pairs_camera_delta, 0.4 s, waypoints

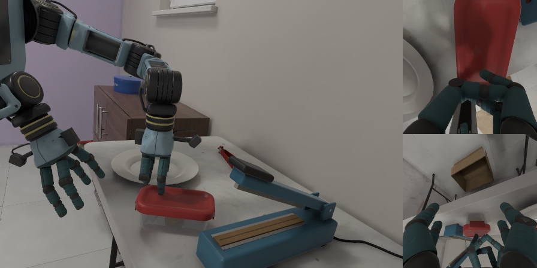R -247 115 564, 43 86 28, -2 -30 95, 105, tips 19 -61 131, 19 61 131, -19 61 132, -19 -61 131. L -105 112 614, -13 95 30, 1 30 -95, 0, tips 18 24 129, 19 34 82, -19 -6 120, -19 2 118. Camera 387, 14 -94 -30

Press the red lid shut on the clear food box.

R: position x=+0 y=+1 z=+0 grip=+1 thumb thumb_x=+0 thumb_y=-1 thumb_z=+0 index index_x=+0 index_y=+0 index_z=+0 middle middle_x=+0 middle_y=+0 middle_z=+0 ring ring_x=+0 ring_y=+0 ring_z=+0 | L: position x=-4 y=+5 z=+2 rotation rx=+0.1 ry=-0.1 rz=+0.2 thumb thumb_x=+0 thumb_y=-16 thumb_z=-2 index index_x=+0 index_y=-8 index_z=-60 middle middle_x=+0 middle_y=+24 middle_z=-109 ring ring_x=+0 ring_y=-18 ring_z=-109
